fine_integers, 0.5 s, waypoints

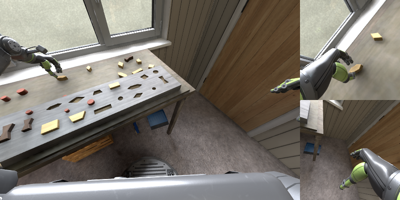R 278 -470 161, 1 0 -100, 99 -16 1, 96, tips 15 -12 123, 21 106 124, 4 106 125, -13 107 122, -28 104 102. L 614 527 65, 0 1 -100, -99 -12 0, 31, tips 15 -23 124, 23 -68 125, 6 -70 125, -10 -40 66, -21 -39 59. Base. Head -2 51. Camera 96 -3 426, 63 -3 -78, -4 -100 0
27811,-46981,16068,23920,20302,138,9600,1494,-1205,12306,2111,10566,12424,395,10633,12532,-1254,10669,12162,-2814,10436,10223,61404,52676,6471,-23494,20797,115,3126,1487,-2262,12423,2334,-6814,12511,613,-6961,12546,-979,-4002,6593,-2106,-3920,5942,0,0,0,-406,8931

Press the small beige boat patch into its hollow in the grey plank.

27826,-46949,16075,23924,20304,160,9600,1492,-1200,12307,2113,10562,12425,393,10631,12533,-1256,10666,12164,-2815,10434,10224,61438,52692,3715,-23429,20871,109,1607,1497,-2987,12429,2336,-5961,12536,612,-6014,12552,-986,-3998,6583,-2074,-3924,5945,-14,-5,-4,-406,8931
